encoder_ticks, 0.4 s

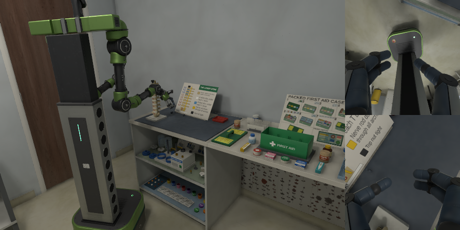R joints 26 -12 115 -3 -45 141, 451 -474 957, 14 -57 -81, -99 -6 -13, 36, tips 0 -27 129, 12 26 130, -12 27 131. L joints -31 6 107 42 -105 122, 373 -47 976, -16 6 -99, -29 -96 -1, 44, tips 0 31 145, 12 -30 146, -12 -30 146. Torso joints 725. Base. Camera -1355 -899 1507, 92 23 -32, 22 -97 -6
2340,1906,3356,2014,1534,3649,36,0,-27,129,12,26,130,-12,27,131,1691,2117,3264,2528,849,3440,44,0,31,145,12,-30,146,-12,-30,146,725,0,0,2048

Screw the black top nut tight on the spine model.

2340,1907,3355,2014,1534,3649,37,0,-27,129,12,26,130,-12,27,131,1741,1946,3343,2503,902,3380,44,0,30,145,12,-30,146,-12,-30,146,725,0,0,2048
